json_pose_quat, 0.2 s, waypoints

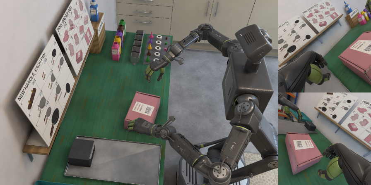R 494 -150 964, 17 24 -96, 85 46 27, 51, tips 14 14 124, 22 80 126, 4 80 126, -13 79 121, -28 82 109. L 556 213 939, 42 -20 -88, -80 38 -47, 26, tips 16 -26 124, 21 -67 125, 4 -67 125, -12 -68 122, -27 -70 109. Base. Camera 452 1118 2160, 7 -69 -72, -99 -12 2
{"right": {"position": [0.494, -0.150, 0.964], "rotation": [0.014, 0.500, 0.853, 0.149], "gripper": 0.051, "thumb": [0.014, 0.014, 0.124], "index": [0.022, 0.080, 0.126], "middle": [0.004, 0.080, 0.126], "ring": [-0.013, 0.079, 0.121], "little": [-0.028, 0.082, 0.109]}, "left": {"position": [0.556, 0.213, 0.939], "rotation": [0.130, -0.519, 0.820, -0.204], "gripper": 0.026, "thumb": [0.016, -0.026, 0.124], "index": [0.021, -0.067, 0.125], "middle": [0.004, -0.067, 0.125], "ring": [-0.012, -0.068, 0.122], "little": [-0.027, -0.070, 0.109]}, "base": [0.000, 0.000, 0.000]}

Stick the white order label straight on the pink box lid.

{"right": {"position": [0.491, -0.195, 0.968], "rotation": [0.014, 0.547, 0.819, 0.171], "index": [0.021, 0.080, 0.126], "ring": [-0.013, 0.080, 0.121], "little": [-0.027, 0.082, 0.109]}, "left": {"rotation": [0.135, -0.519, 0.819, -0.206], "gripper": 0.027, "thumb": [0.015, -0.025, 0.124], "middle": [0.004, -0.068, 0.126], "ring": [-0.013, -0.068, 0.122], "little": [-0.027, -0.069, 0.109]}, "base": [0.001, 0.000, 0.000]}
